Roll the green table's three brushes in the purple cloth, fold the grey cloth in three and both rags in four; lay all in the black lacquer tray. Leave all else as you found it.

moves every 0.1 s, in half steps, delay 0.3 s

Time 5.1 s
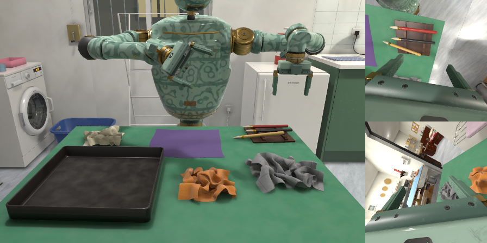C521 R509536459568518429446577467110e407527529 L602572516501600500600499493110e643529574

R399534505536550518500e493482505
R404536519538546518500e495480505
R409548524544546510500e496486503
R419564526552548497500e500494500
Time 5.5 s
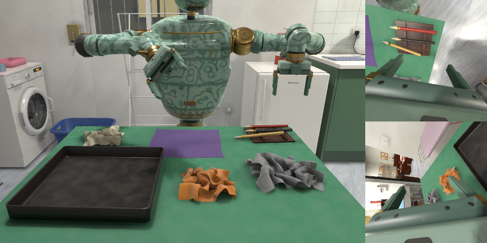C521 R486545455533545417436575514110e403525532 L602572516501600500600499493110e643529574

R432570530555550488500e504500497
R446564538554548486500e504502497
R455556544551544487500e504504497
R463546545547540488500e504502497
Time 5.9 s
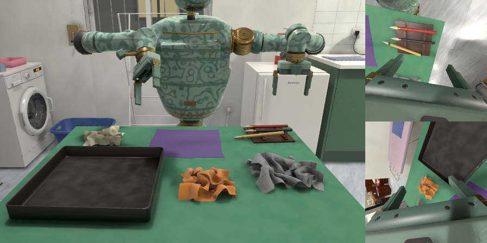C521 R468557460506573432447560560110e401523533 L602572516501600500600499493110e643530574

R471536544543536490500e504502497
R477528543539532491500e504504497
R483520540533528492500e504502497
R486514535529524493500e504502497
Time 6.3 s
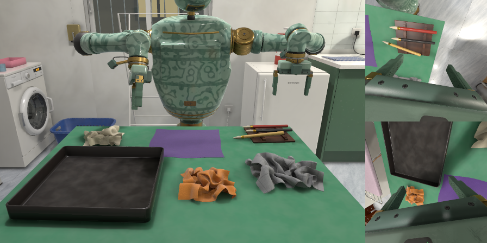C521 R458569469497593463477536590110e401523533 L602572516501600500600499493110e643529574

R489510530526520496500e504502497
R492508526522516496500e504502497
R496504521518512497500e504502497
R497502517512508498500
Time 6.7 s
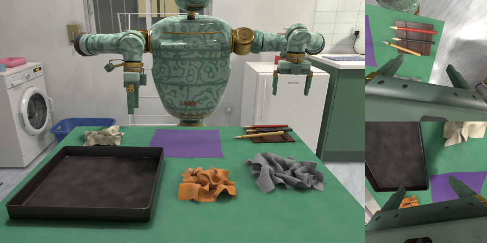C521 R454574477498599487497513599110e402524533 L602572516501600500600499493110e643529574

R498502511508506499500
R499500506
R500498502502500500500
hold
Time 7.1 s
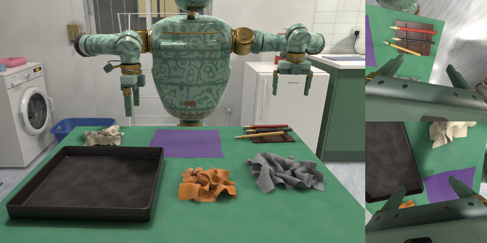C521 R454575481500600498506502600110e402525533 L602572516501600500600499493110e643529574

hold
L496502501500506500495
L490506500500514500490
L487510498502518498500
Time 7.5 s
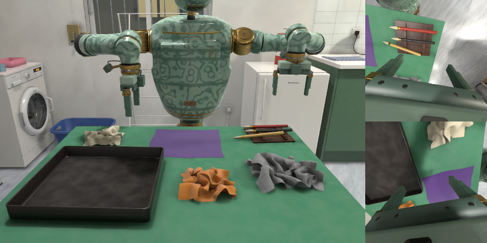C521 R454575482500600500506500600110e402524532 L602572516501600500600499493110e643529574

L487512496502520498494
L483514497502522498500
L482516499502526498495
L479516498502528498500
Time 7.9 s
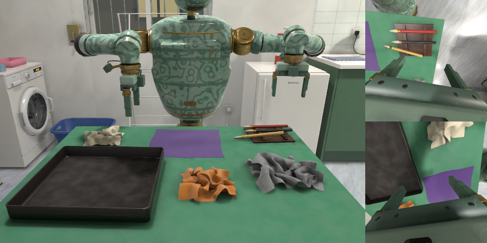C521 R453575482500600500506500600110e402524532 L600573515501600501598499482094e643531572

L479516496502530498495
L477518496502532498500
L477520496502534498495
L477520496502534498500
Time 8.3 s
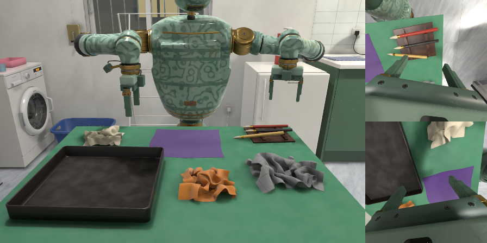C521 R454575482500600500506500600110e402524532 L596577515503600502593498463084e641536567

L475520496502536498494
L473522497502538498500
L473522497502536498495
L475522494501536496500
